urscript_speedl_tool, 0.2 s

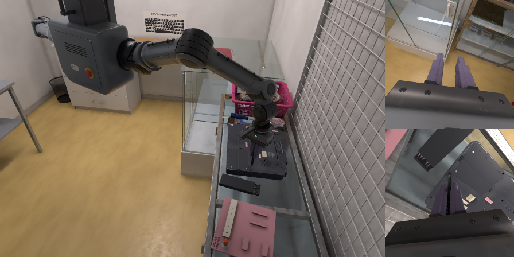R 266 674 726, 0 100 0, -66 0 75, 9. L -384 593 1592, 74 67 3, 4 0 -100, 26. Base. Camera 1758, 1 60 80, 100 -2 0

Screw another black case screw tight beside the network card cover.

speedl(in_tool([0.003, 0.001, 0.001, 0.00, 0.00, -2.09]), a=5) # right
rq_move(254) # right
speedl(in_tool([0.000, 0.000, 0.000, 0.00, 0.00, 0.00]), a=5) # left
rq_move(183) # left
set_base([0.000, 0.000, 0.00])
